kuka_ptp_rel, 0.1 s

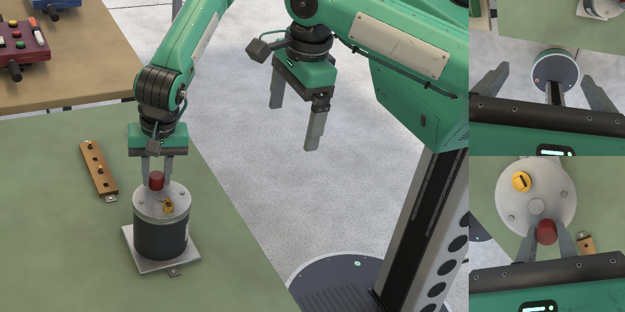R joints 106 3 -124 61 -59 71 151, 714 -5 152, 0 -1 -100, 97 -22 1, 29. L joints 125 41 -103 97 -63 97 -124, 561 205 400, 0 0 -100, 0 -100 0, 110. Torso joints 666. Camera 1003 870 914, -37 -71 -60, -91 39 10

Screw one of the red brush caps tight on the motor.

R: PTP_REL {A1 -0.06, A2 -0.04, A3 0.00, A4 -0.14, A5 0.01, A6 0.04, A7 -0.07}
R: GRIP(55.3)
L: PTP_REL {A1 -0.04, A2 -0.04, A3 -0.02, A4 -0.09, A5 -0.02, A6 0.00, A7 -0.06}
